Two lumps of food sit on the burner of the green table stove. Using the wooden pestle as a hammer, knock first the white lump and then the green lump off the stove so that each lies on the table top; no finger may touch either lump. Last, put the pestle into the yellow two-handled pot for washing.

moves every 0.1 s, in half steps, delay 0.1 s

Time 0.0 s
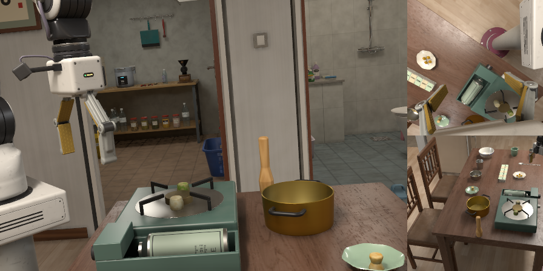C511 R444544447500600500433500575144

hold
R504502508
R512502518501502498495
R529506539502504497500
R545510562503506495491
R559514584504506493500
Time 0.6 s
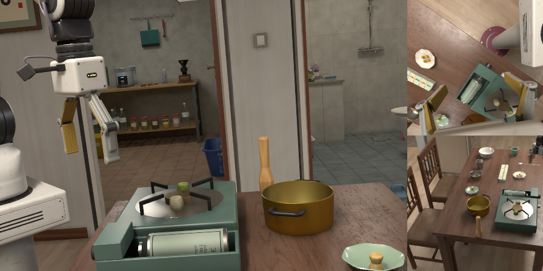C511 R447545451501600500435500576135

R568516599506508492495
R574518605507508490500
R576520609507508490496
R576520609507508490500
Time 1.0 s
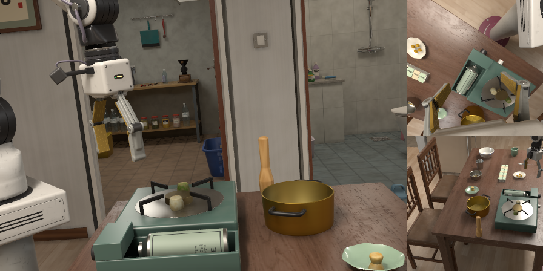C511 R459548467505600502438501579127

R577518610507510490495
R577518610508510488500
R577518610508508488496
R577518610509508490500
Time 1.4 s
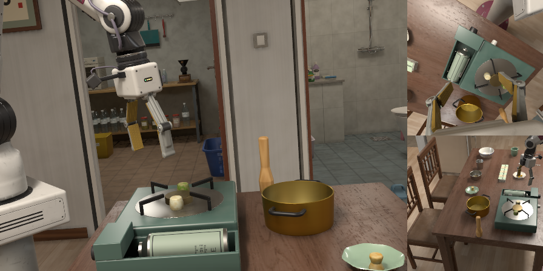C511 R472551486511599505443502582118

R577518610509508490496
R579518609509510490500
R577518610507510490495
R579518609507508490500
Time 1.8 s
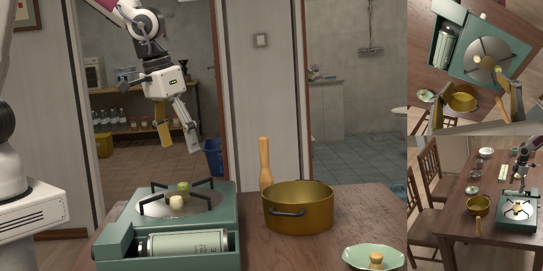C511 R486554505517598508447502585109

R579518609507508490496
R579518609508508488500
R577518610508510488496
R577518610508508488500
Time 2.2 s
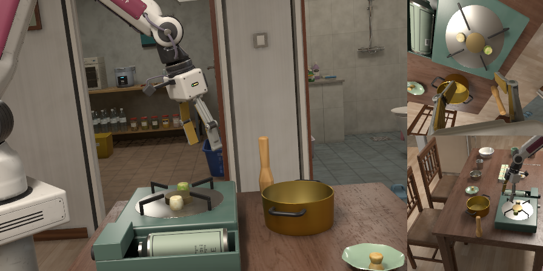C511 R499558524522597510452502588101

R579518609508508488495
R579518609507508490500
R579518609507510490496
R576518605507508490500
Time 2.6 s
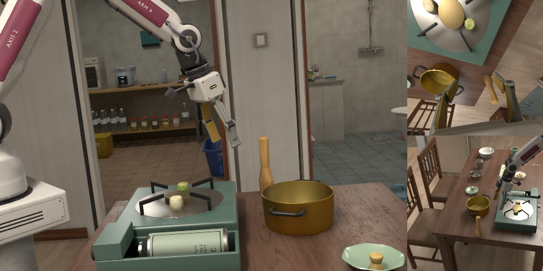C511 R513561543528595512457502590092

R571516599507508490500
R559514581506506492500
R543510561504504493500
R525506534503504495500
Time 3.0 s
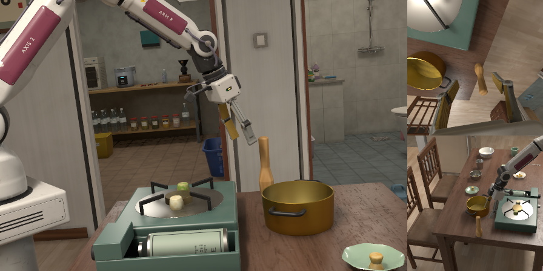C511 R524563559533594513461501592091

R513502516
hold
hold
hold
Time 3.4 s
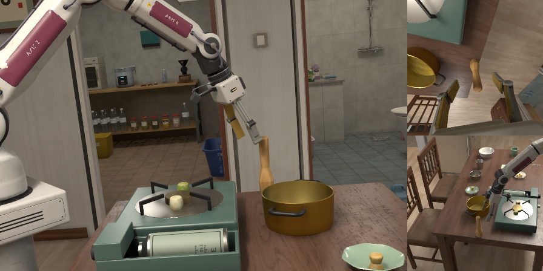C511 R527564562535593514462500593091

R501500498500500500495
R506506502
R515516506500498500485
R528532512
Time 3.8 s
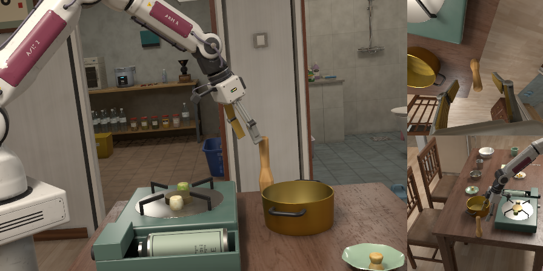C511 R527564562535593514462500593090

R542544516501500498482
R549552521
R551552520501500498497
R542544516
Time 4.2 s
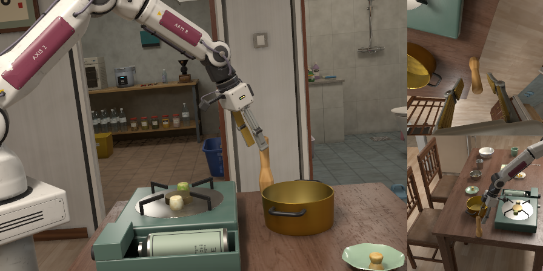C511 R534572565535593514462500593063

R530532513
R514516507
R507506504
hold
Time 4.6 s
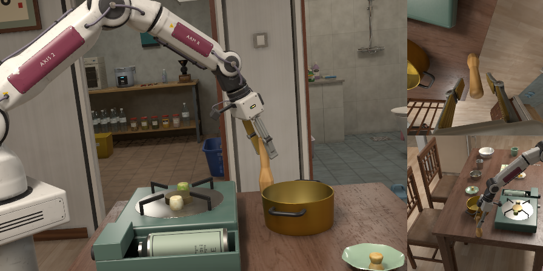C511 R539577567535593514462500592062

R500500500500500500460
R500500500500500500460
R500500500500500500460
hold
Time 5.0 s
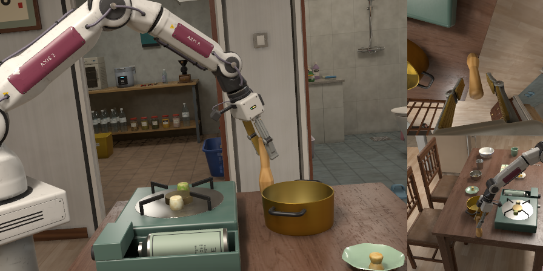C511 R539577567535593514462500592062

hold
R500500500500500500460
R500500500500500500490
R501500498500500500490
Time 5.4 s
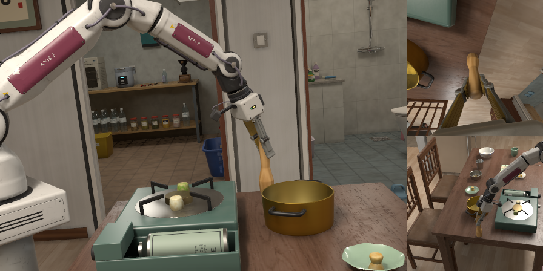C511 R539577567535593514462500592026

R501500498500500500490
hold
R500500500
hold
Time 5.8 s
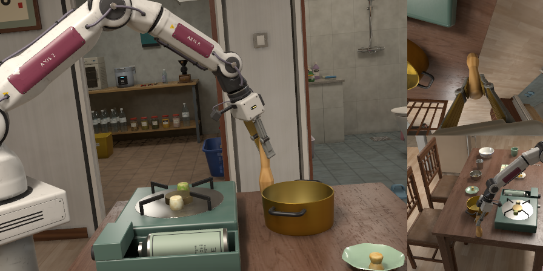C511 R540577567535593515462500592026

hold
hold
hold
R498488499
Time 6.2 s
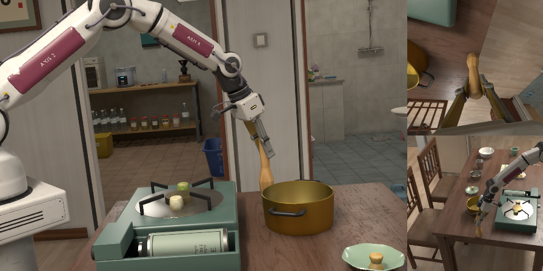C511 R540577567535593515462500592026

R495472497
R493442493
R488418489
R484396484500502500500
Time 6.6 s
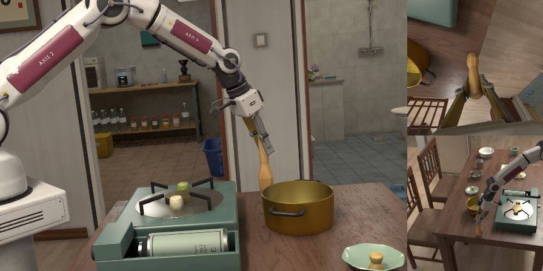C511 R539571567535593515462500592026

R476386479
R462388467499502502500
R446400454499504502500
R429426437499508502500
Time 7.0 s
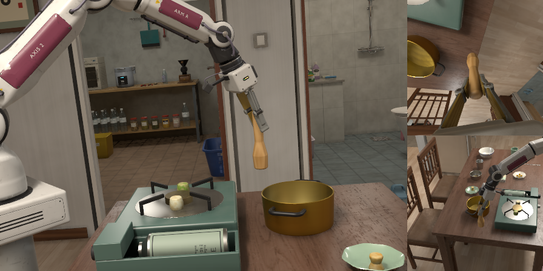C511 R534552562535593514463500593026

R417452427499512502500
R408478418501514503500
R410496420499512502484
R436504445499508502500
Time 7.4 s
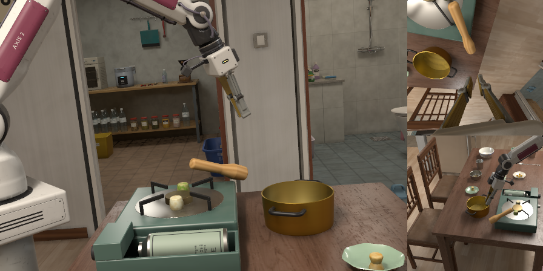C511 R520544550536592512469500595016

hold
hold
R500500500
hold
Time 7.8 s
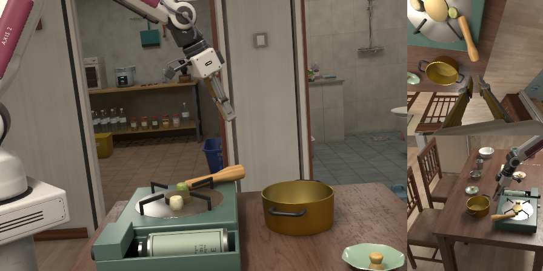C511 R513544545536593511471500596000

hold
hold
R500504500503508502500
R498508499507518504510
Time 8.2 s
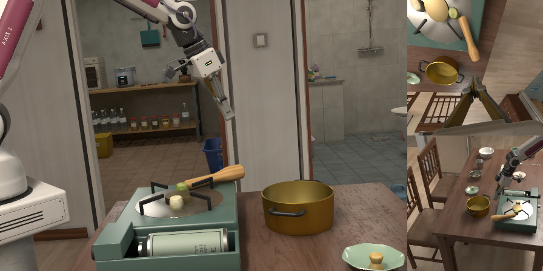C511 R513544545536593511471500596000

R497516498513538509500
R493520496518554512520
R491526496523570516500
R491528496527578518529
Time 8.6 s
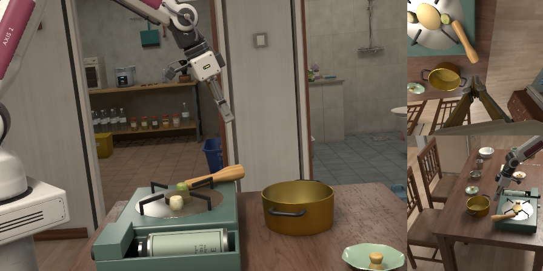C511 R513547544533594510495491599007

R491532496525584520500
R491532496525584520509
R488532497524584518500
R488530497522586517509
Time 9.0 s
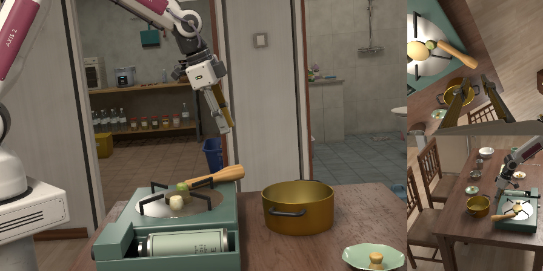C511 R511553544527596510544479587038

R488530497521586519500
R489530495520586521504
R489528495518586520500
R486528495517586518500
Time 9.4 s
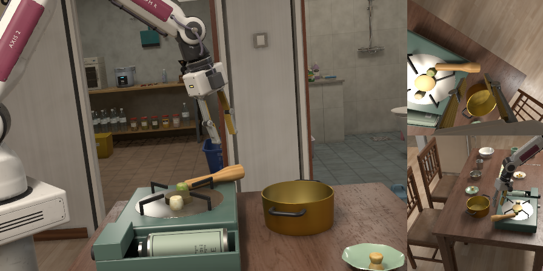C511 R509558543521597510584477550052

R486528495515586517500
R486530495515586517500
R487528498514588519500
R487528498514588519500
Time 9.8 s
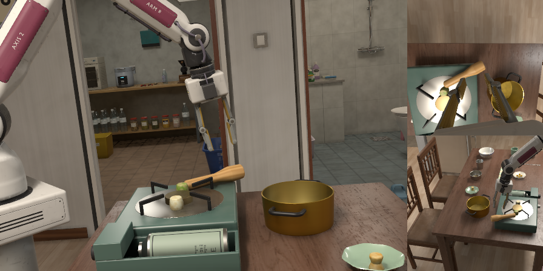C511 R507563542515598509599485499052

R487528498511588519500
R486528495509586518500
R485526497508588520500
R485526497507586519500
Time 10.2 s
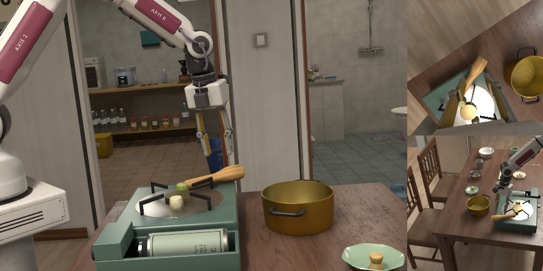C511 R504568542509599510585498448052

R487524498505584518500
R487522498503576517500
R489518498502558511500
R494512498502540508500
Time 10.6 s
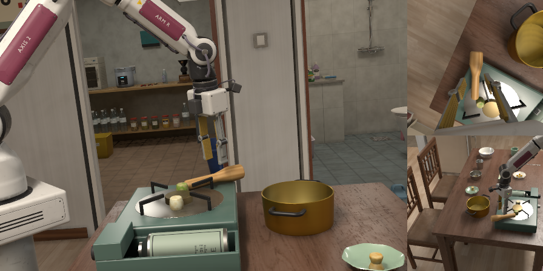C511 R502572541503599510550507414052

hold
R500502500
R500500500500502500500
hold
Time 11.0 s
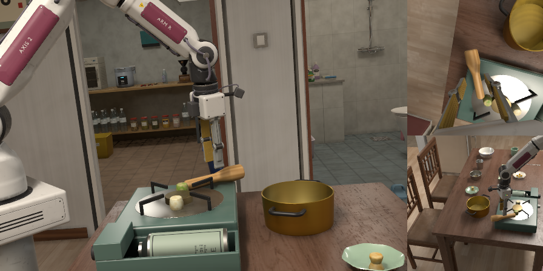C511 R501573541501599510539509408052

hold
R500506500501500503500
R501514503498498506500
R501528503497498512500
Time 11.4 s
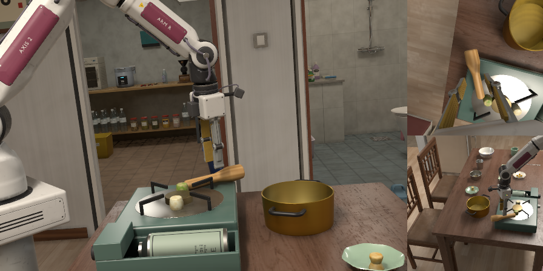C511 R501573541501599510538509408052

R501538503496498517497
R502546501
R502548501499500509496
R500542500
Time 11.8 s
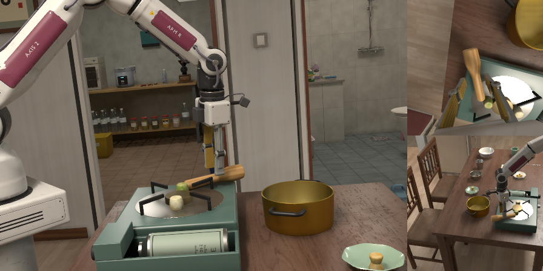C511 R501580542493599508538510408049

R500532500499500502500
R500518500
hold
R500502500
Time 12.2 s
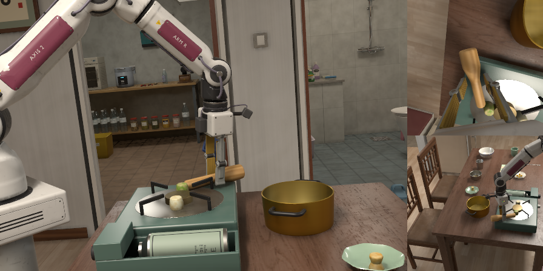C511 R501585542491599508538510408048

R500500500500500500460
R500500500500500500460
R500500500500500500460
hold
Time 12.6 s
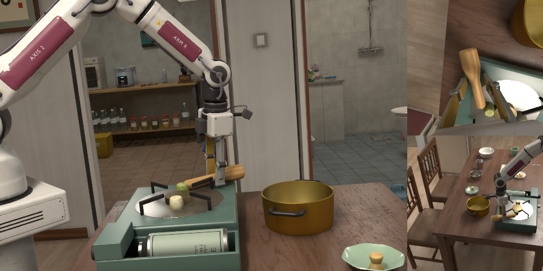C511 R501585542491599508538510408048

R500500500500500500460
R500500500500500500471
hold
hold
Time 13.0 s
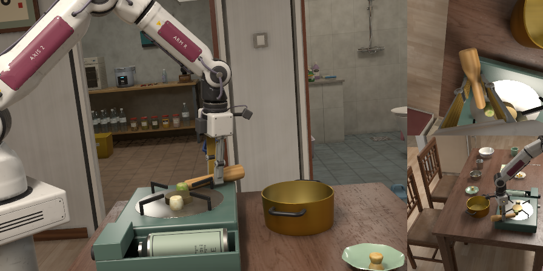C511 R501585542491599508538510408029

hold
hold
R502488501
R503472502
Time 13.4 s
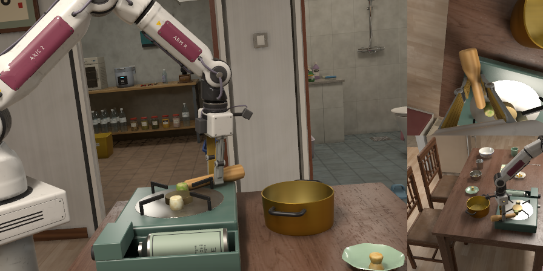C511 R501585542491599508538510408029

R508440503502498494500
R508418503505496486500
R506422502504478483500
R503448502502456487500
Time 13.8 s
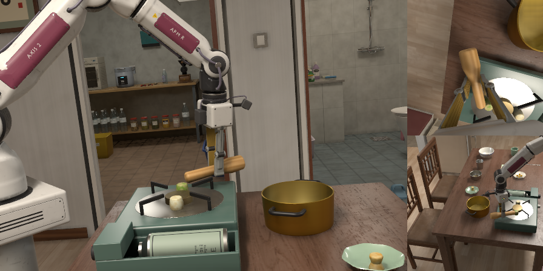C511 R502575542496600509540510409029

R503478502498436489500
R503492502497428491500
R502500501496424492500
R502502501494422494500
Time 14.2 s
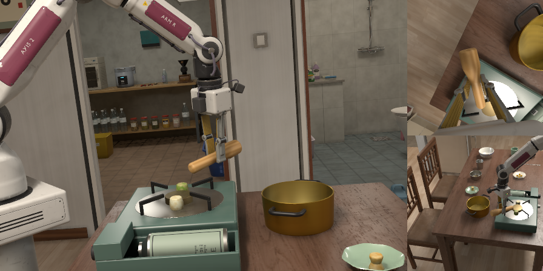C511 R503571542500600508571505430029

R502502501494422494500
R504502501494422494500
R504500501494422494500
R503502502493420496500
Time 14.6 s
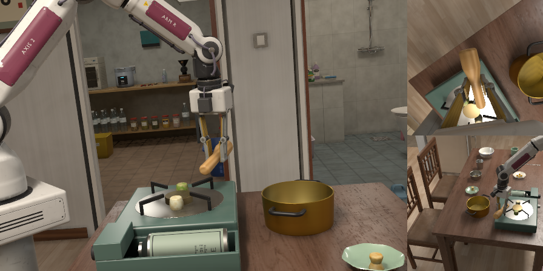C511 R503571543501600504595501470029

R502500501492420494500
R503500502493422496500
R503500502493422496500
R503500502492422497500
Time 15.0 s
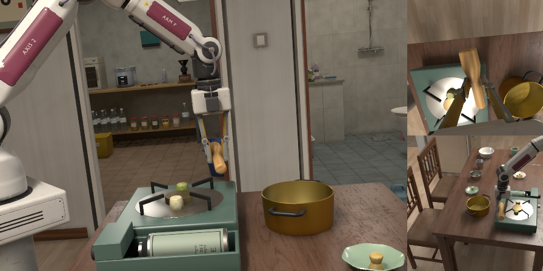C511 R504571543503600501598497518029

R503500502492422497500
R503500502491422499500
R503500502491422499500
R503500502491420499500
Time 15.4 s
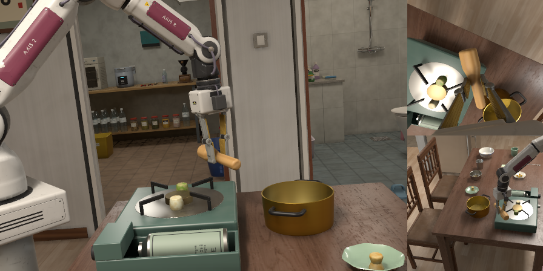C511 R505571543504600498579498561029

R503500502491420499500
R505500503490422500500
R505500503489422502500
R505502503491424503500
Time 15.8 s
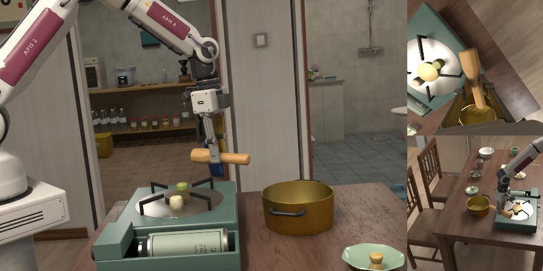C511 R505572544507600494542502591029

R503516502491434506500
R502534501493448507500
R500554500493470510500
R500564500495486511500
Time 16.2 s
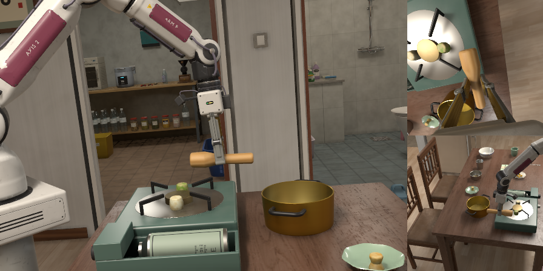C511 R506575544506599491505508600029

R500560500
R500546500498498503517
R498526499500500500500
hold
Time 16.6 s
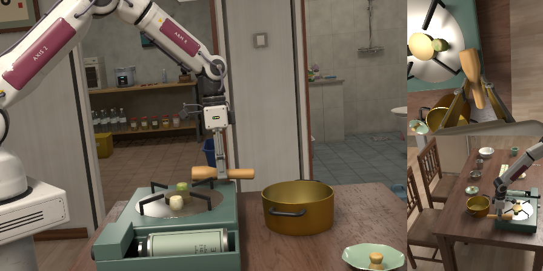C511 R506585544502599490501510599029

hold
hold
hold
R502498501
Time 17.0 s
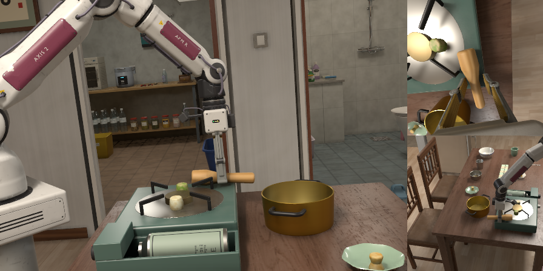C511 R506586544502599490501510599046

R509498501
R519496501
R534496499501500498500
R546496497505500496500
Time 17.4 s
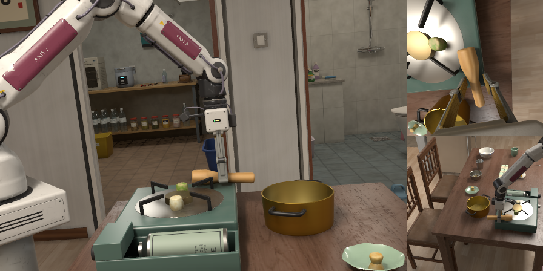C511 R508585544502599490501510599046

R550498498512500493500
R546498497516502491500
R534498499514502490500
R522500500510500492500
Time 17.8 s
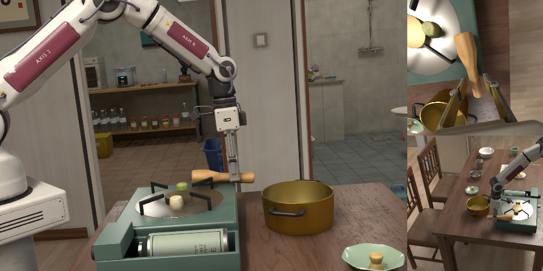C511 R516585544505600496502504600046

R512500501506500494500
hold
hold
hold
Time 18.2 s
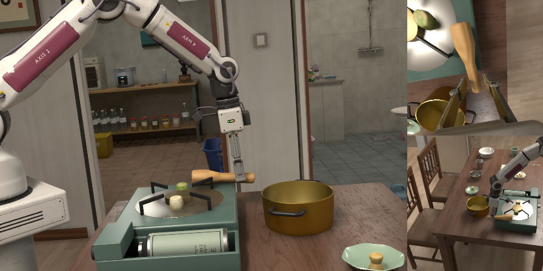C511 R518585544508600500502500600046

R500506500500498500500
R499510497
R499516497
R498514496500498500500
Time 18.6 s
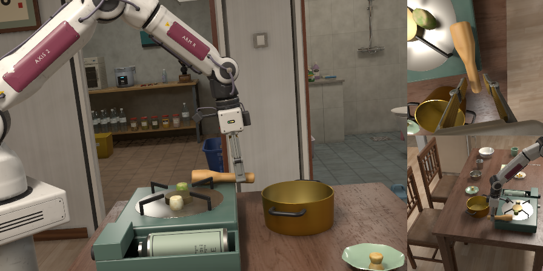C511 R518586543508600500501500600046

hold
hold
R500502500
R500502500500500500481
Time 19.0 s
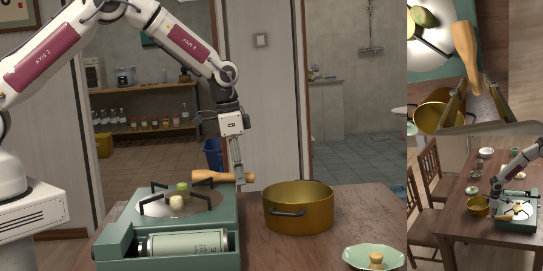C511 R518587543508600500500500600046

hold
hold
hold
hold
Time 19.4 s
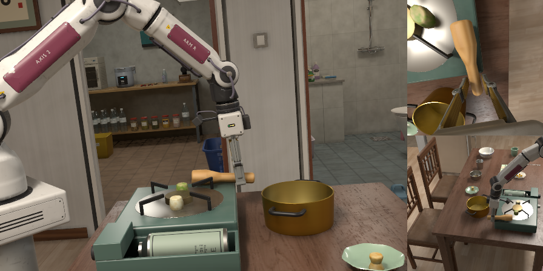C511 R518587543508600500500500600028

hold
hold
hold
R500488500500498500500
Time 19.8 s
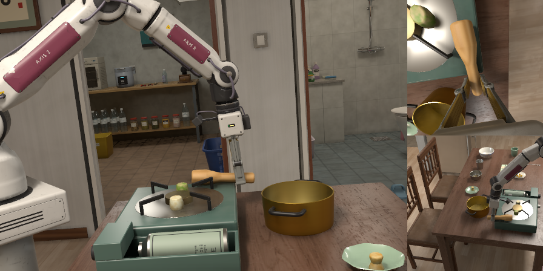C511 R518587543508600500500500600028

R498472499501496498500
R497450498501494498500
R494434498501494498500
R490424500500494500500
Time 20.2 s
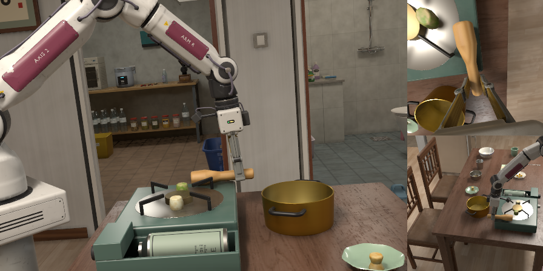C511 R517582543509600501498500600028

R484420502500494500500
R480422501500492500500
R477422502500492500500
R473424501500492500500
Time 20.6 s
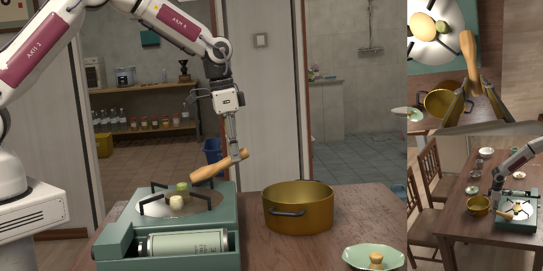C511 R514569543510600501494499600028

R469428503500494500500
R457438502500492500500
R452452504499492502500
R453472502499492502500
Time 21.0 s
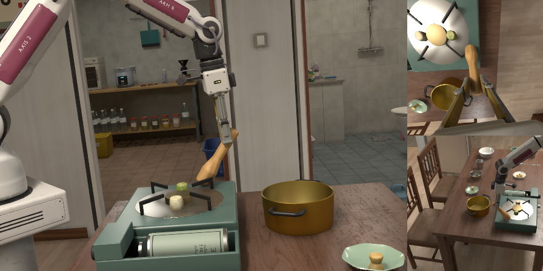C511 R508557543510599502489499599028

R460488502
R474498499500496500500
hold
hold
